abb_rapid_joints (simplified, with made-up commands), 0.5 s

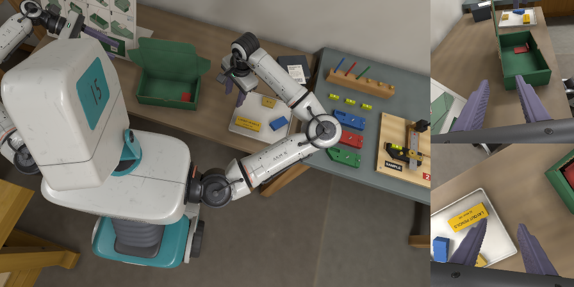R joints 118 56 -98 109 -71 98 -80, 410 -258 121, 1 0 -100, 72 70 1, 53. L joints 102 61 -101 79 -26 74 -80, 513 210 147, 2 -86 -50, -100 -2 0, 46. Torso joints 217. Base. Camera -96 -227 929, 37 1 -93, 15 -99 5
T_ROB_R: MoveAbsJ [117.8,55.9,-98.3,109.4,-70.6,98.4,-80.4], v10, fine, tool0;
T_ROB_R: g_MoveTo 53.1;
T_ROB_L: MoveAbsJ [101.9,60.9,-101.0,78.7,-26.0,74.3,-80.1], v10, fine, tool0;
T_ROB_L: g_MoveTo 46.1;
Set_torso [216.8];
Set_base [0.0,0.0,0.0];

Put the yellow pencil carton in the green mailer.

T_ROB_R: MoveAbsJ [120.9,64.3,-101.5,112.8,-71.2,99.9,-64.2], v100, fine, tool0;
